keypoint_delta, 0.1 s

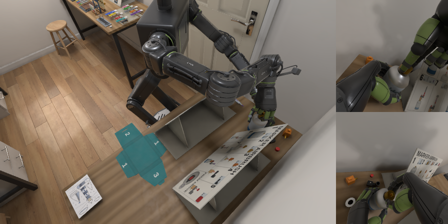R 360 678 464, 2 100 1, -10 1 -99, 22, tips 15 27 124, 24 63 125, 6 65 125, -10 43 56, -22 42 51. L 359 756 466, -53 42 -74, -81 -1 58, 59, tips 15 -10 124, 21 -84 125, 4 -85 125, -13 -85 122, -28 -80 109. Base. Camera 825, -7 80 60, 100 9 0

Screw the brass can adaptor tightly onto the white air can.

R499501501507500481489500516t501514496i499494498m500495498r500500500l501499500 L501500501513501492489501510t500479497i500512499m500507499r500503500l500500500 B500500500
